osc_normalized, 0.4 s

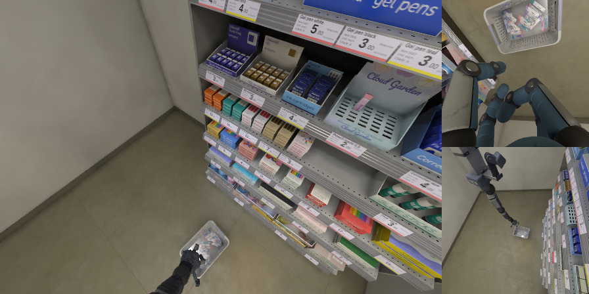R 76 80 498, 18 19 -97, -72 69 0, 46, tips 0 -31 146, -20 0 94, 0 31 147, -27 0 146. Base. Camera 230 62 1572, 23 47 -85, 90 -44 0

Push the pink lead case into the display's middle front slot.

[0.000, 0.000, 0.000, 0.000, 0.000, 0.000, 0.39, 0.000, 0.000, 0.000, 0.000, 0.000, 0.000, 0.000, 0.000, 0.000, 0.000, 0.000, 0.000, -0.014, -0.296, 0.000]
